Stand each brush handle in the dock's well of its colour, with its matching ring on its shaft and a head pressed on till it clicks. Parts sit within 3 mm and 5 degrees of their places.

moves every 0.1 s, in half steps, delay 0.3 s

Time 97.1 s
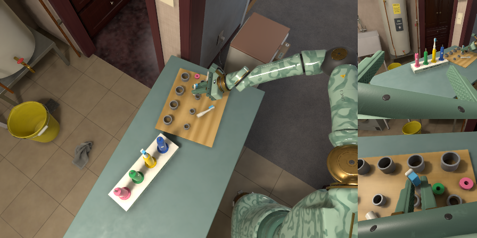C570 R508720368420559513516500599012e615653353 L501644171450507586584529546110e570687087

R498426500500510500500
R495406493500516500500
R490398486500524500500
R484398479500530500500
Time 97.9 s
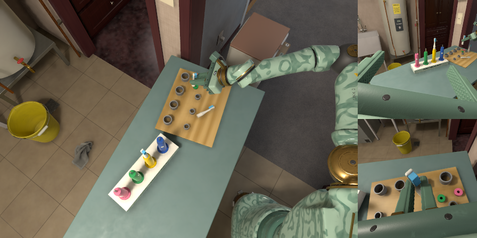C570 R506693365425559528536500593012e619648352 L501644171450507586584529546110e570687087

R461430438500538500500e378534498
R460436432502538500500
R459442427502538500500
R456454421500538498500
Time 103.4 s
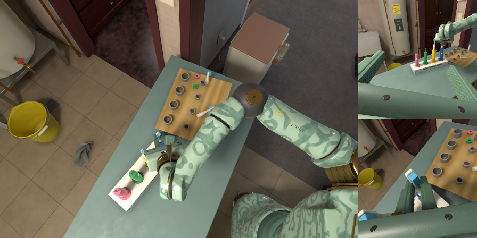C570 R477686309474558577596505529012e540641318 L502643170450506586584529546110e570687087

R502502502499500496500
R502500502500500498521
hold
hold
hold
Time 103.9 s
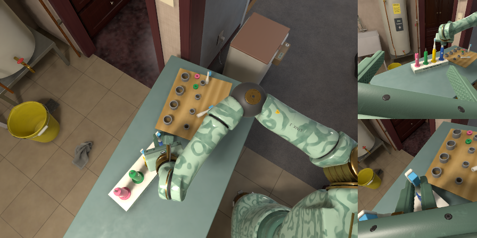C570 R477686309475559577596504528012e540640318 L501644171450507586584528546110e570687087

R502498498
R506490489
R510484477
R525482466500504500500
R543492467500508500500
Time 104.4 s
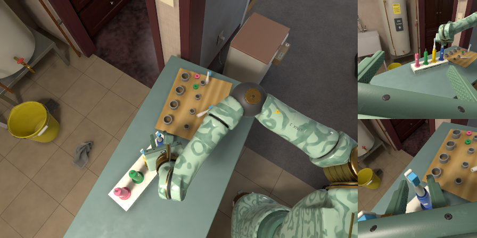C570 R477686309475559577596504528033e540640317 L501643171450507586584529546110e570687087

R558516494500514500500
R568542527498520498500
R571556558498524498500
R567558575500528498507e526516546
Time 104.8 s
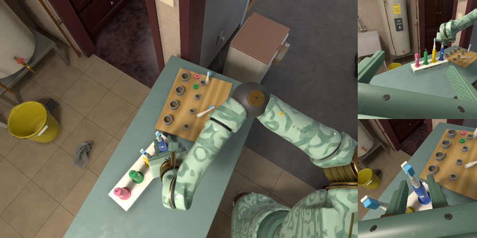C570 R482683303477558578596504526033e540633314 L501643171450507586584529546110e570687087

R562554585500530498500e529524550
R557548590498530498500e531530551
R550542595499530496500
R545536598501530496500
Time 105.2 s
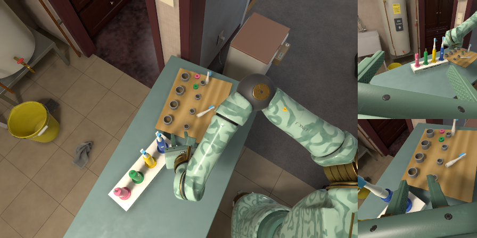C570 R495693313490558580599503511040e544633320 L501643171450507586584529546110e570687087

R538530601500530498500
R534530602500528498500
R525530604500528498500
R515530605500528498500
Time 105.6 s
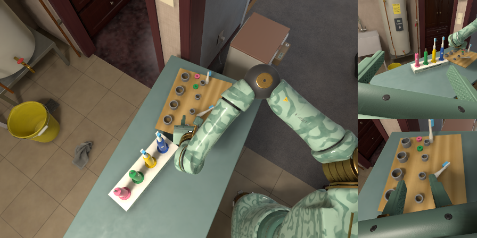C570 R506702332508559580599501489040e551639330 L501644171450507586584528546110e570687087

R507532603500526498500
R502536600500524500500
R498542589500520500500
R494544574500516500500
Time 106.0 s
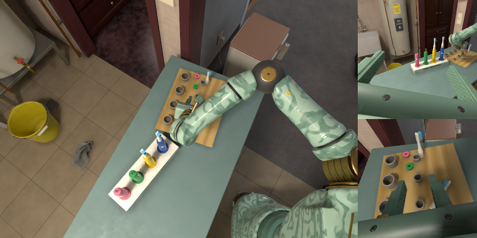C570 R512708353526559577595499469040e557645337 L501644171450507586584529546110e570687087

R495538548
R496528524
R499514508
hold
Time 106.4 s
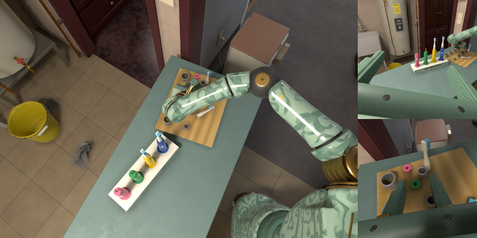C570 R512717372539558571589498454040e556655337 L501644171450507586584529546110e570687087

R500500500500500500500
hold
hold
R500500498
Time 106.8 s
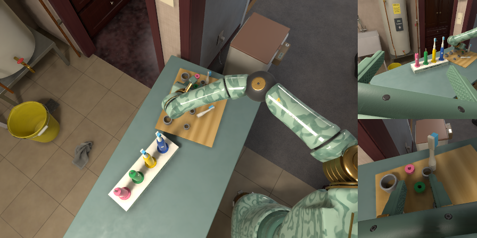C570 R512720376539558572588499453040e556657336 L501644171450507586584529546110e570687087

hold
R498500498
hold
hold
hold
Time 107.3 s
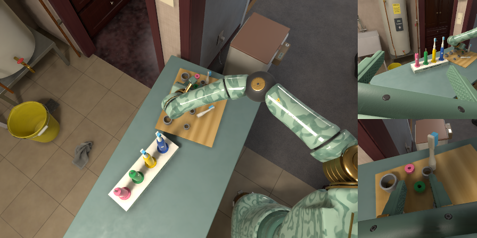C570 R511721376539558571588499453040e555658336 L501644171450507586584529546110e570687087

R504510503
R505520505502500502500
R506526509
R506526509502498502500
R505520507
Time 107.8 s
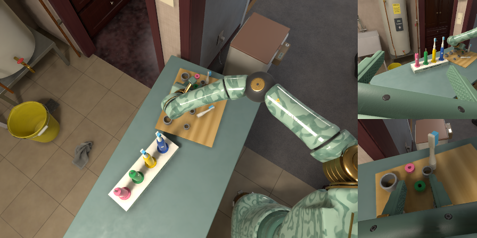C570 R511721376539558571588499453040e555658336 L501644171450507586584529546110e570687087

R503510505
hold
R502500500
hold
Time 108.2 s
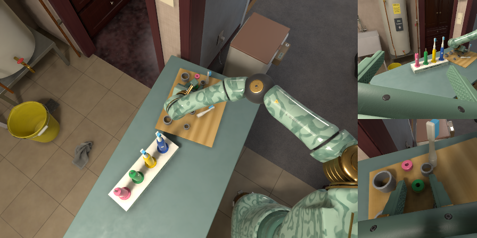C570 R512726377538558572589500454040e556661336 L501644171450507586584529546110e570687087

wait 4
R502498502
hold
hold
hold
R500500500500500500460
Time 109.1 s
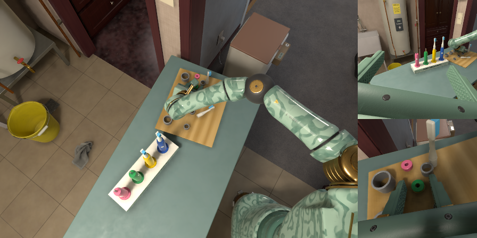C570 R513727378537558572589500454040e556661336 L501644171450507586584529546110e570687087

hold
hold
hold
R500490498
R500476498
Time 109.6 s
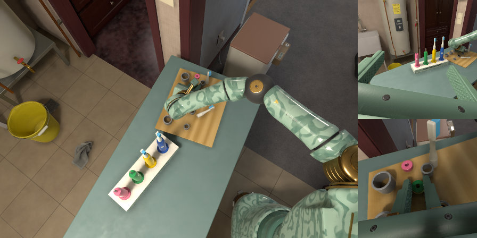C570 R513727378537558572589500454020e556661336 L501644171450507586584529546110e570687087

R495450493500494500500
R485424483500486500500
R473406471500476500500
R465402459500472500500
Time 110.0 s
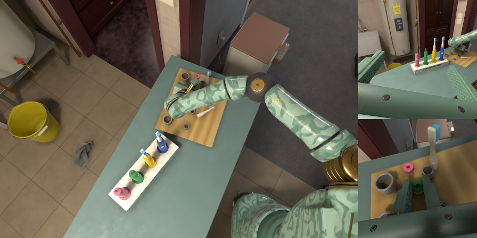C570 R512724378537558572589500454020e556660337 L501644171450507586584529546110e570687087

R458406450502468500500
R451410444502466500500
R448416438500464498500
R445422433500464498500
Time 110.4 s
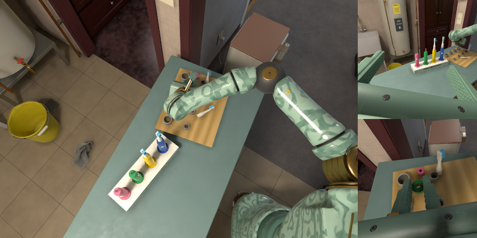C570 R506705371523559578596501471020e560651340 L501644171450507586584529546110e570687087

R444428427500462500500
R443432424500462500500
R442436420500462500500
R440444416500462500500
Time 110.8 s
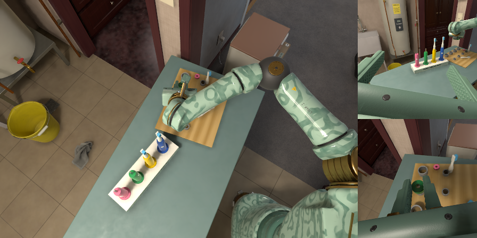C570 R495688358503558581600500497020e560644339 L501644171450507586584529546110e570687087

R441450412500460502500e474476473
R439454410500460502500
R440460406500460500500
R441468402500460500500
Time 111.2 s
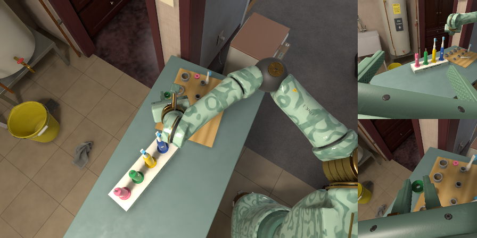C570 R483676341480558579597500524020e556639335 L501644171450507586584529546110e570687087

R442476398500462500500
R444484396500462500500
R447494393498462500500
R449504391498462502500
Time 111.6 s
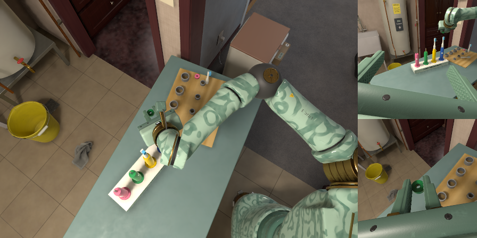C570 R470668321459558570586500550020e550635328 L501644171450507586584529546110e570687087

R455520392500464502500
R462538395500466502500
R472556409500470500500
R484568432500476500500
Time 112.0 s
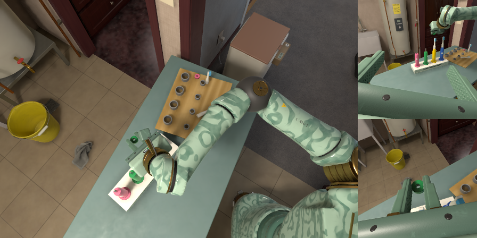C570 R458667298442558557570501571020e542636319 L501644171450507586584529546110e570687087

R493568458498484500500e491530492
R499552482498492502500
R501530496
hold
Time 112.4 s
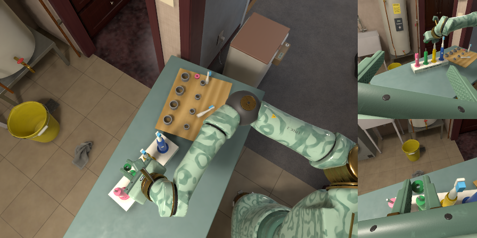C570 R453679281432558545555500584020e537643313 L501644171450507586584529546110e570687087

hold
R502500500
hold
R502502500
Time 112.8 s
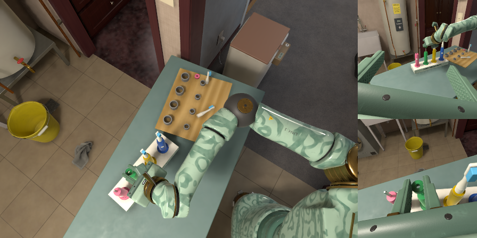C570 R453685280431558543553501585020e536646312 L501644171450507586584529546110e570687087

R500506502500500498500
R500510502
R500510500
R502510500
R502510500
R500512500
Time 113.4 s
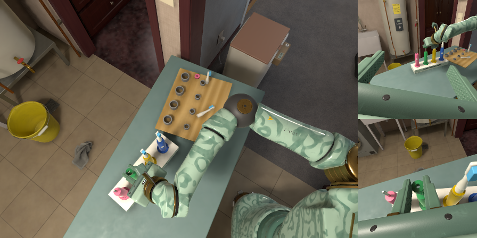C570 R453686280431559543553501585020e536646312 L501644171450507586584529546110e570687087

R500512500
R502512500
R502510500
R502510500
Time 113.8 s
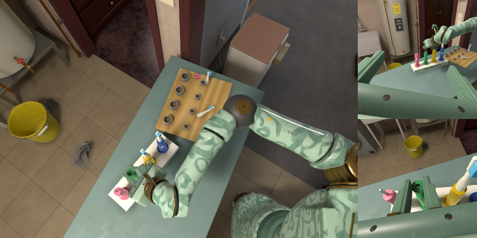C570 R453688280431558543553501585020e536648312 L501644171450507586584529546110e570687087

R500510500
R500510500
R500510500
R502510500
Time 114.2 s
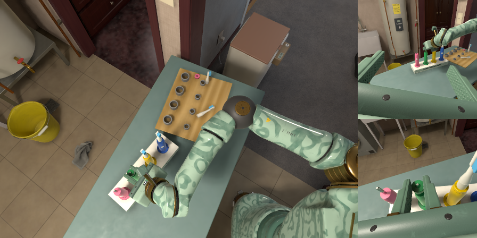C570 R453691280431559543553501585020e536649312 L501644171450507586584529546110e570687087

R502510500
R502508500500498500520
hold
R500500500500500500500
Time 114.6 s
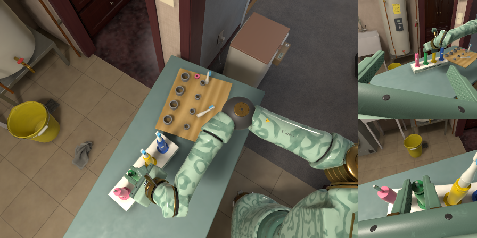C570 R453693280431559543553501585020e535650312 L501644171450507586584529546110e570687087

hold
hold
hold
R511490494
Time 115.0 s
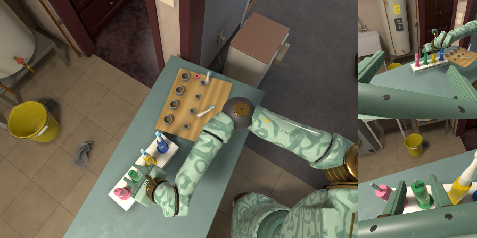C570 R453694280431559542553501585040e535651312 L501644171450507586584529546110e570687087

R527484489
R550486491
R569498501500498500500
R578516527500496500500
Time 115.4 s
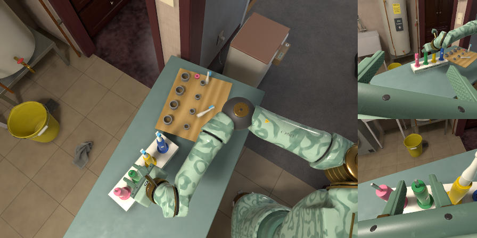C570 R453694280431559543553500585040e535651312 L501644171450507586584529546110e570687087

R580530553500496500500
R576534575500496500500e563508579
R570530582500496500500
R565526587500494498500
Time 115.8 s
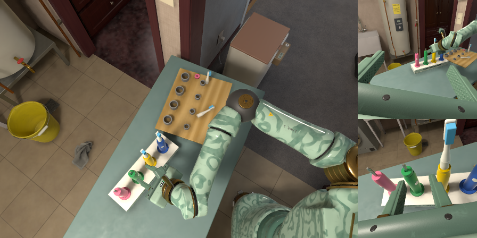C570 R466694280430558541551501586040e540650319 L501644171450507586584529546110e570687087

R563524589500494498500
R563522591500494500500
R562520593500494500493
R560516592502494500500
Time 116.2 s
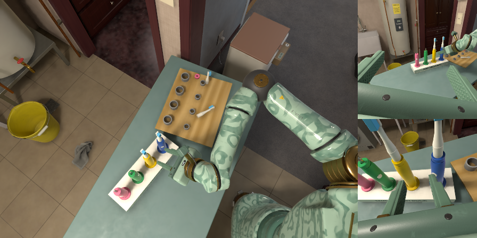C570 R481700296429558539548501588040e555652336 L501644171450507586584528546110e570687087

R558512592502494500500
R558512592500494500500
R558512594500492500500
R558510594500492500500
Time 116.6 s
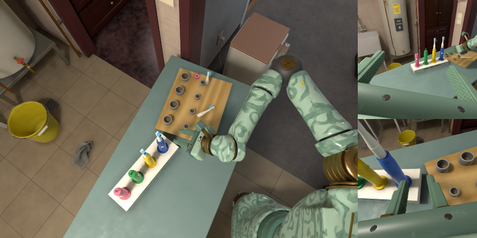C570 R493704315427558535544501590033e579655349 L501644171450507586584529546110e570687087

R558510594500494500500
R558510594500494500500
R558510594500494500500e601500482
R556508594500494500500e589500478
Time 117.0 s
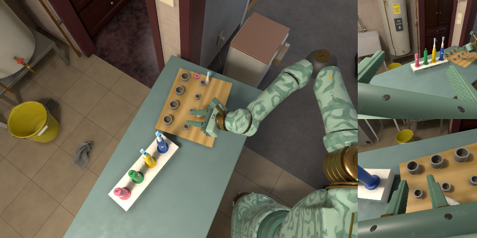C570 R505706334425558531539501592033e606656353 L501644171450507586584529546110e570687087

R556510592500494500500e573494477
R558512592500494498500e555484480
R556514592500494498500
R548516584500496500500
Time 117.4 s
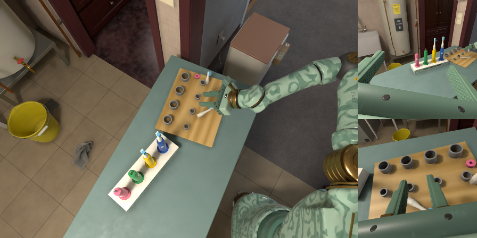C570 R517708353423558528535501594033e628656350 L501643171450507586584529546110e570687087

R537522574
R515520552500498500500
R497516528
R492510509
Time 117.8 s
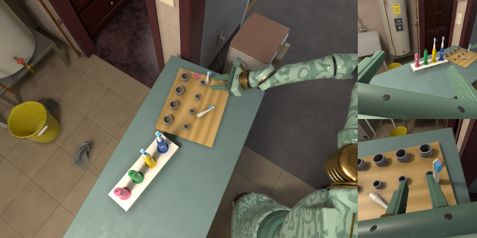C570 R529711372423558525531501595033e636651346 L501643171450507586584529546110e570687087

hold
hold
R493504503
R485510505
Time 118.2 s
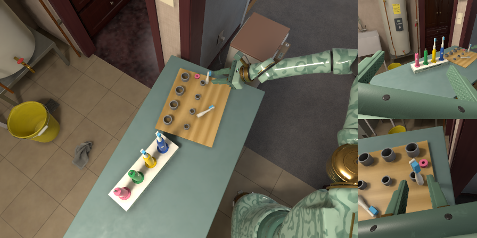C570 R530715380422558524530501595033e633648348 L501644171450507586584529546110e570687087

R476516508500502502500
R474518509
R476516508
R482514507
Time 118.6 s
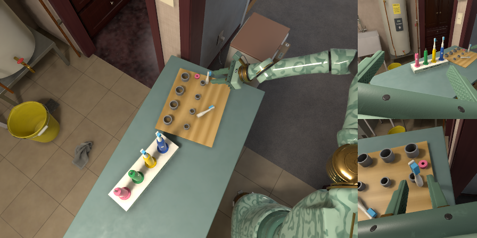C570 R529716380422558525531500595033e632649348 L501644171450507586584529546110e570687087

R489508504
R493502503
hold
hold
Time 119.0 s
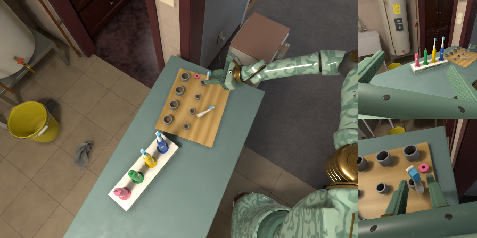C570 R524720382422558525531501595033e627653350 L501644171450507586584529546110e570687087

hold
R500500500500500500467
hold
hold
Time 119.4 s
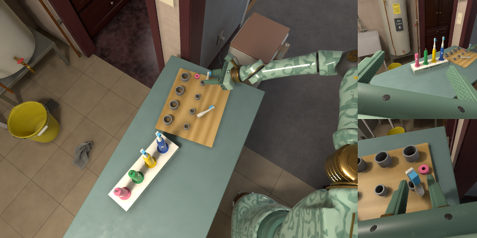C570 R523720382422557525531501595033e626653350 L501644171450507586584529546110e570687087

R502500500
R502492500
R502478500
R500452498500502500500e515480495
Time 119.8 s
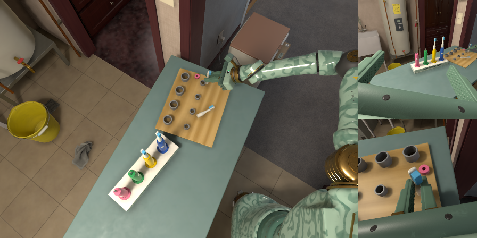C570 R523720382422557525531501595012e626654350 L501644171450507586584529546110e570687087

R499424496500504500500e522476492
R493404493500508500500
R486394485500512500500
R478396474500514500500
